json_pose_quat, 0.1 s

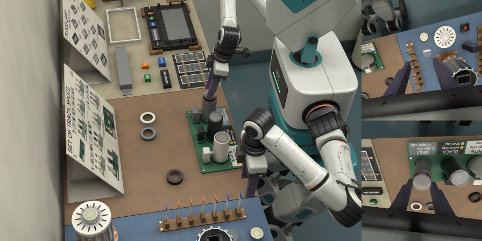R 350 -130 154, 21 -2 -98, 9 100 0, 44. L 310 370 267, 0 0 -100, 0 100 0, 57. Base. Camera 571 1162 1422, -6 -67 -74, -100 9 0
{"right": {"position": [0.350, -0.130, 0.154], "rotation": [0.106, 0.044, 0.993, -0.004], "gripper": 0.044}, "left": {"position": [0.310, 0.370, 0.267], "rotation": [0.002, -0.001, 1.000, -0.002], "gripper": 0.057}, "base": [0.000, 0.000, 0.000]}

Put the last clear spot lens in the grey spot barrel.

{"right": {"position": [0.351, -0.130, 0.152], "rotation": [0.105, 0.043, 0.993, -0.003], "gripper": 0.042}}
